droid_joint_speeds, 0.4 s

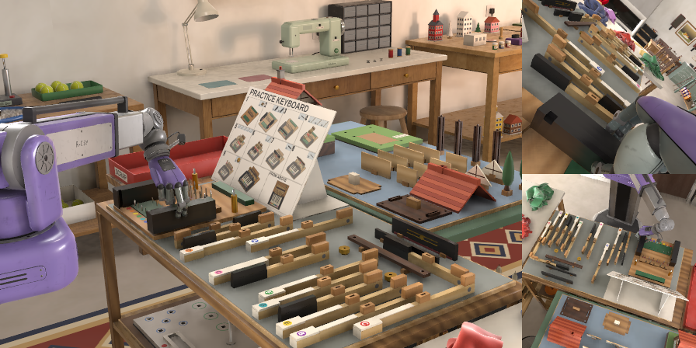R joints -48 81 128 -28 -106 130, 478 340 69, 0 0 -100, 11 -99 0, 29, tips 15 23 122, 24 67 123, 6 67 123, -8 29 64, -17 31 56. Torso joints 687. Base. Camera -64 -1280 714, 41 86 -31, 90 -44 -4

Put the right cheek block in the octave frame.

[0.00, -0.01, 0.001, 0.00, 0.01, 0.00, 0.84, -0.002, -0.031, 0.017, 0.003, 0.016, 0.005, 0.001, 0.017, 0.009, 0.000, 0.000, 0.000, 0.000, 0.000, 0.000, 0.000, 0.000, 0.000, 0.000]
